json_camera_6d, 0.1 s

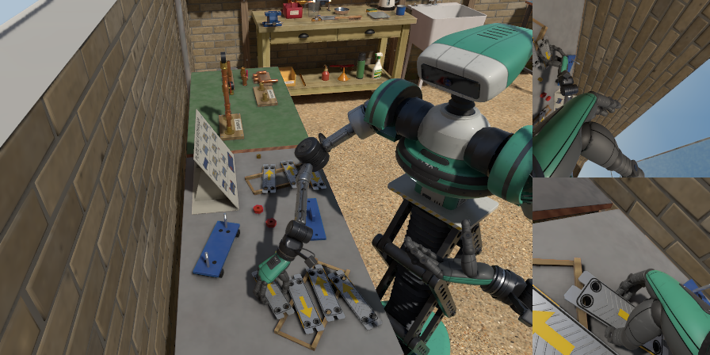R 25 360 1227, 9 85 53, -91 29 -31, 51, tips 16 13 125, 24 80 125, 6 79 125, -10 43 56, -22 42 51. L 349 119 818, -47 -88 -7, 83 -41 -39, 96, tips 15 12 123, 21 -106 124, 4 -106 125, -13 -107 122, -28 -104 102. Base. Camera 1028, -2 -81 -58
{"right": {"position": [0.025, 0.360, 1.227], "rotation": [0.415, 0.451, -0.790, -0.906, 0.287, -0.312], "gripper": 0.051, "thumb": [0.016, 0.013, 0.125], "index": [0.024, 0.080, 0.125], "middle": [0.006, 0.079, 0.125], "ring": [-0.010, 0.043, 0.056], "little": [-0.022, 0.042, 0.051]}, "left": {"position": [0.349, 0.119, 0.818], "rotation": [-0.317, 0.239, -0.918, 0.826, -0.407, -0.391], "gripper": 0.096, "thumb": [0.015, 0.012, 0.123], "index": [0.021, -0.106, 0.124], "middle": [0.004, -0.106, 0.125], "ring": [-0.013, -0.107, 0.122], "little": [-0.028, -0.104, 0.102]}, "base": [0.000, 0.000, 0.000]}

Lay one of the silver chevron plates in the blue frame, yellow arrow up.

{"right": {"position": [0.026, 0.363, 1.228], "rotation": [0.432, 0.463, -0.774, -0.899, 0.296, -0.324], "gripper": 0.036, "thumb": [0.017, 0.030, 0.123], "index": [0.023, 0.071, 0.124], "middle": [0.006, 0.070, 0.124], "ring": [-0.010, 0.043, 0.056], "little": [-0.021, 0.041, 0.052]}, "left": {"position": [0.349, 0.119, 0.818], "rotation": [-0.317, 0.240, -0.918, 0.825, -0.407, -0.391], "gripper": 0.096, "thumb": [0.015, 0.012, 0.123], "index": [0.021, -0.106, 0.124], "middle": [0.004, -0.106, 0.125], "ring": [-0.013, -0.107, 0.122], "little": [-0.028, -0.104, 0.102]}, "base": [0.000, 0.000, 0.000]}
